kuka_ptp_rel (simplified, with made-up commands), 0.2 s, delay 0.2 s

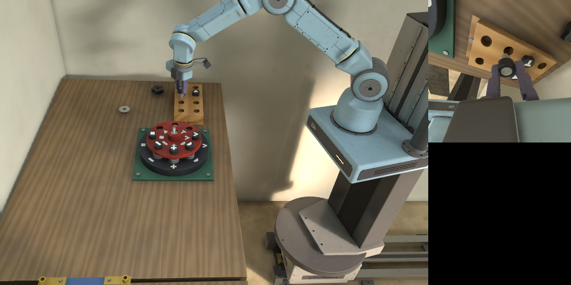R joints 32 52 12 77 -29 62 -58, 618 -266 106, -1 0 -100, 40 -92 0, 24. Torso joints 580. Camera 926 880 880, -28 -71 -65, -95 30 7

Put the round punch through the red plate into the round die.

PTP_REL {A1 -6.70, A2 0.23, A3 -3.01, A4 -1.44, A5 2.75, A6 0.97, A7 14.76}
GRIP(0.0)
